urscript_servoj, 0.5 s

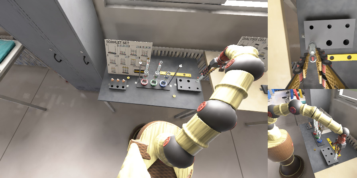R joints 22 48 21 54 0 57 -33, 745 -283 920, 0 0 -100, -19 98 0, 19. Torso joints 268. Base. Camera 41 204 1737, 39 12 -91, 29 -96 0
servoj([0.3794, 0.8393, 0.3579, 0.9438, 0.0029, 0.9909, -0.5732])
rq_move(218)
set_torso([0.268])
set_base([0.000, 0.000, 0.0000])

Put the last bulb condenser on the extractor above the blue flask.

servoj([0.2985, 0.6583, 0.3715, 1.0697, 0.0024, 1.0362, -0.4919])
rq_move(228)
